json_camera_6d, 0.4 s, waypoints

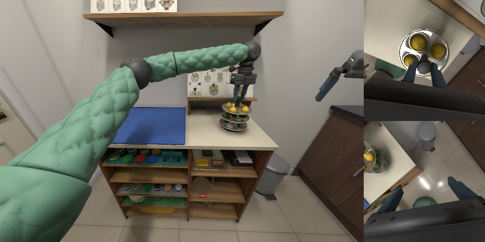R 467 -59 338, 16 67 72, 88 23 -42, 110. L 301 -123 641, 1 87 49, 97 -12 19, 32. Base. Camera 398, -1 -87 -49
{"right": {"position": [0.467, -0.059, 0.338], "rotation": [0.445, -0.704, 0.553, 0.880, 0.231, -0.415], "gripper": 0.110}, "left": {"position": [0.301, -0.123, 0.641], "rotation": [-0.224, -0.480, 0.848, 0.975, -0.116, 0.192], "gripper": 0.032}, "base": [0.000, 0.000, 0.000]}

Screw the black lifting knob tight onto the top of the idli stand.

{"right": {"position": [0.467, -0.060, 0.337], "rotation": [0.445, -0.704, 0.553, 0.880, 0.230, -0.416], "gripper": 0.110}, "left": {"position": [0.301, -0.121, 0.642], "rotation": [-0.197, -0.482, 0.854, 0.980, -0.105, 0.167], "gripper": 0.060}, "base": [0.000, 0.000, 0.000]}
